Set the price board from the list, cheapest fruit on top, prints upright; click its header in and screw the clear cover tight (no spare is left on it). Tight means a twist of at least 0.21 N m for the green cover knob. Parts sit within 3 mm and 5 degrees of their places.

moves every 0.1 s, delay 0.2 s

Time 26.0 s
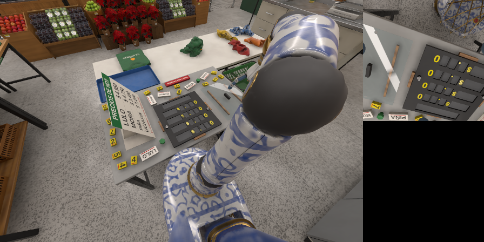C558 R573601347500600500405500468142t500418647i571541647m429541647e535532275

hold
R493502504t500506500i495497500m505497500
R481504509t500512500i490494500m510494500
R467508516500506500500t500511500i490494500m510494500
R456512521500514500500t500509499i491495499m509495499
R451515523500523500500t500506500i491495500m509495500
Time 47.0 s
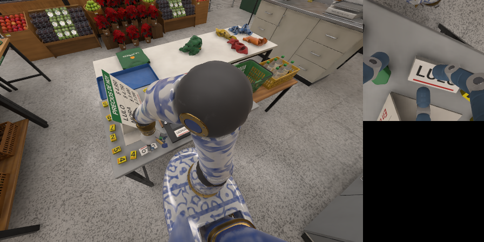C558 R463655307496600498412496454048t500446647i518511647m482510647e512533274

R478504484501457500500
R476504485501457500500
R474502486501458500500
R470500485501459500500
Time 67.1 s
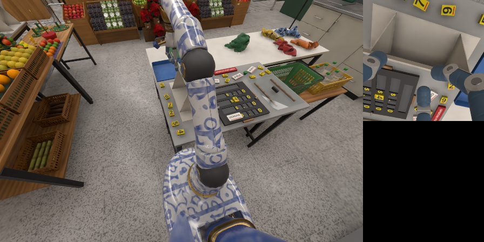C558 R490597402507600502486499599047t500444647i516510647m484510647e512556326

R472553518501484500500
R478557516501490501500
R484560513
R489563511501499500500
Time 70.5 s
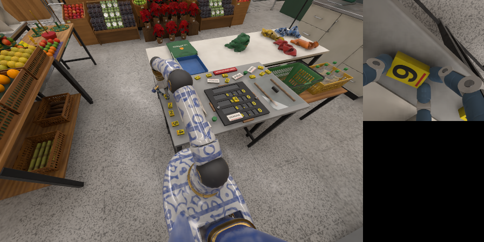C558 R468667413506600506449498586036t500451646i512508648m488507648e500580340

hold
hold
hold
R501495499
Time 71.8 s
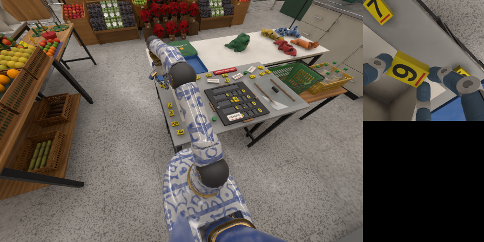C558 R470637412506600506449498586035t500451648i511507649m488507649e503570335

R523443485499514500500
R529447484499520500500
R536455482500527500500
R540465483500533500500
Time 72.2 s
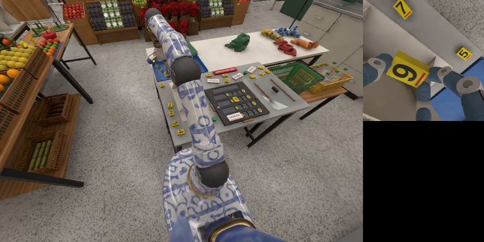C558 R477612407507600506459498591035t500451648i511507649m488507649e506562330

R543476485499538500500
R544486488499541500500
R544496491499542499500
R543502492500542499500e518491493
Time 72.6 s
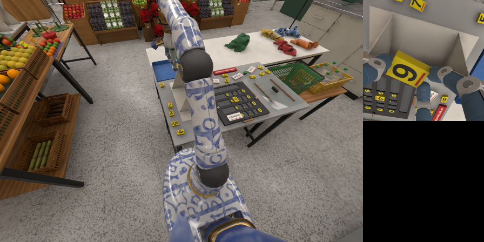C558 R493596401508600502504498600035t500451648i511507649m488507649e512554325

R542507494500542500500
R542511495500542500500
R541515495500541500500
R542518495500541500500
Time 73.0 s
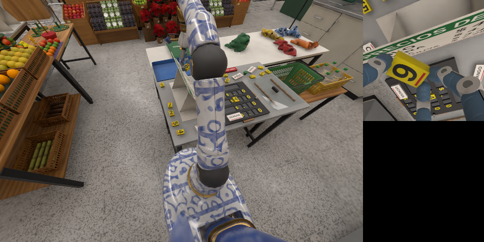C558 R511596398508600496561498579035t500451648i511507649m488507649e520550321

R543520495500541500500
R543521495500540500500
R543524494500539499500
R544525493500539499500
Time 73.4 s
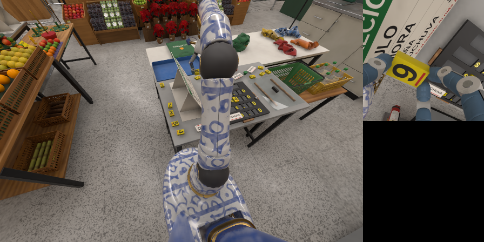C558 R529604396504600492596499529035t500451648i511507649m488507649e525548320

R545527493500538500500
R546528492500536500500
R548529492500534500500
R549530491501533500500
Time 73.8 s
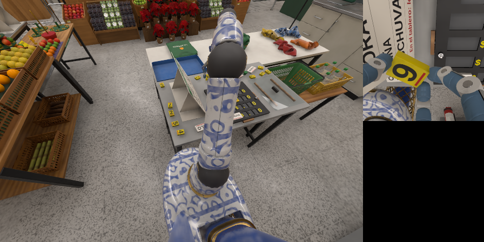C558 R548615394499599490596498472035t500451648i511507649m488507649e531548320

R550531491501531499500
R551531491500528499500
R553531491500525500500
R554531491500523500500
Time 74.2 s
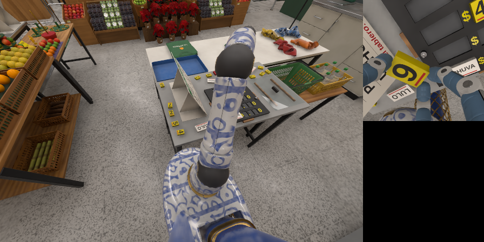C558 R569627390494599492571498430035t500451648i511507649m488507649e537551323

R554531490501519499500
R553532491501516499500
R553533491500512499500
R550533492500507499500
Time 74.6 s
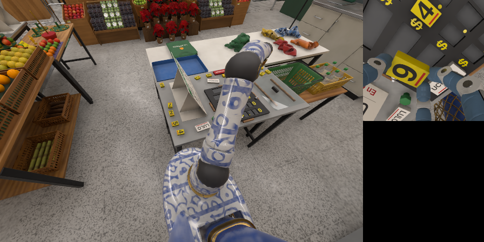C558 R591641387491599494544498410035t500451648i511507649m488507649e548558328

R538530494501503499500
R525525496
R512515498
R504505500
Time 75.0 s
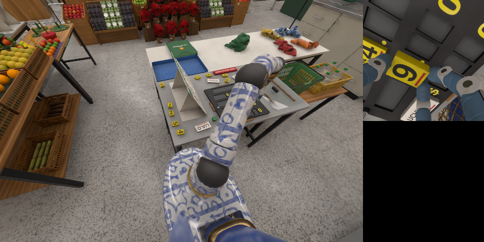C558 R611655384491599495532498405035t500451648i511507649m488507649e560570333

R500500500
hold
hold
R500503501500500501500
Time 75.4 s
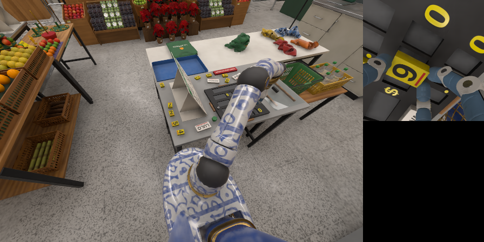C558 R615659383491600495532498405035t500451648i511507649m488507649e563572333

R500507501
R500510501500499501500
R499508500
R500504500
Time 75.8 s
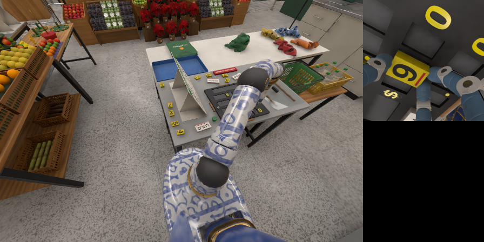C558 R615661383490599495532498405035t500451648i511507649m488507649e563573334

hold
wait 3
R500502500
R500502500499501500500
R500502500
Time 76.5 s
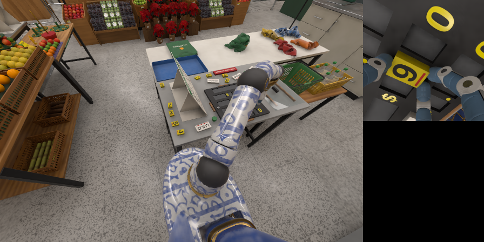C558 R615663384490599495533499406035t500451648i511507649m488507649e564574334

Rt500501498
Rt500499498i499498499
Rt500499498
Rt500493499i503502500m497502500
Rt500489499i503502500
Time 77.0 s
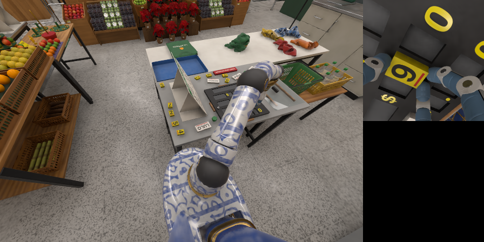C558 R615663383490599494532498405035t500449646i511506648m489506649e564575335

R499501500t500493500i503502500
Rt500500501i505502501m496502500
Rt500504501i507503502m498501500
Rt500503501m499500500
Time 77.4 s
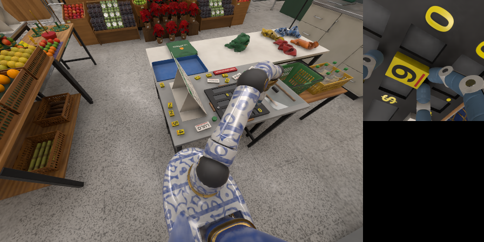C558 R615663383490599494532498405044t500440645i512507647m486508649e564575334

Ri506502502m501499500
Ri504501502
Ri502500501
Ri500499501
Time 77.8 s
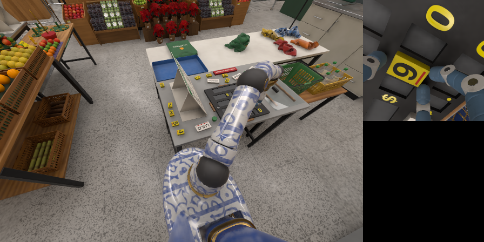C558 R615663383490599494532498405044t500443647i514508647m485508649e564574335

Ri499498500
Ri498498500
hold
R500500500
R500494500i500500501
R498488499i501501501
R489482490500498500500i502502501
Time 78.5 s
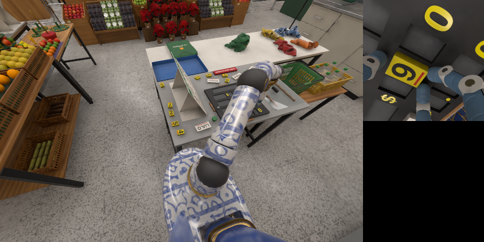C558 R615663383490599494532498405042t500443647i512507647m485508649e564574334

R478481480500496500500i503502500m499501500
R466484469500489500500i503502500m498501499
R457489461500481500500i503502500m497502500
R453493458500474500500i503501499m498502499
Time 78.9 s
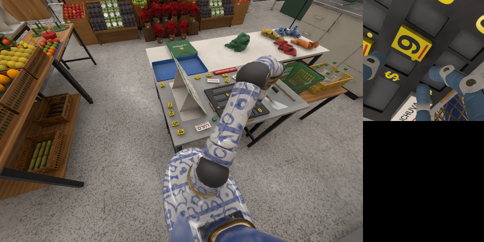C558 R609656378491599495536498407044t500443647i514508648m485508649e559566331

R454496459500470500500i502501499m499501499
R455497461500466500500i500500499m500500499
R456497463499464499500
R457497466499462499500
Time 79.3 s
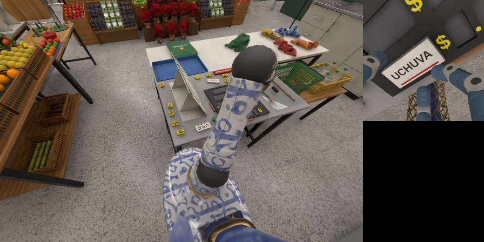C558 R590653360494600493569499427048t500443647i517510647m483510647e546548317

R457498469500461500500
R456498472500461501500
R455498475500461501500
R454499480500460500500
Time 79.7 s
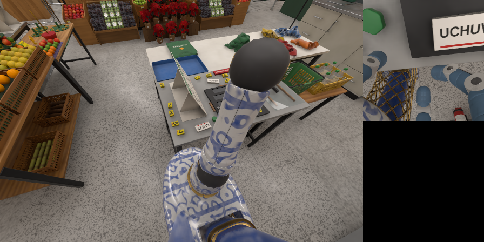C558 R572652346500600493597498474047t500443647i517510647m483510647e538538300

R453500483501460500500
R450500488501461501500
R448499492500462501500
R446500496500462501500
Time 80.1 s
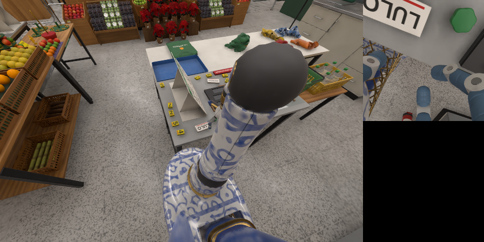C558 R553652337504600496595497531047t500443647i517510647m483510647e532533285

R445501499500463502500
R445501504500464502500
R444501509500465502500
R443502514500465502500
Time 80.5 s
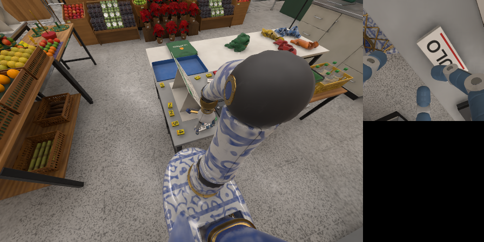C558 R530652336505600499565497576047t500443647i517510647m483510647e529532278

R444502518500466503500
R446503525500467503500
R449503532500468502500
R454504541500470502500
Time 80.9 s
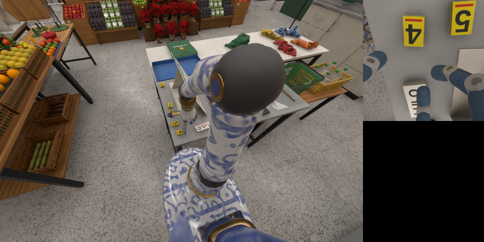C558 R506653341503600501520498598047t500443647i517510647m483510647e525533284

R460506548500473502500e488517547
R467508554500479502500
R475511556500485501500
R483515546501492501500
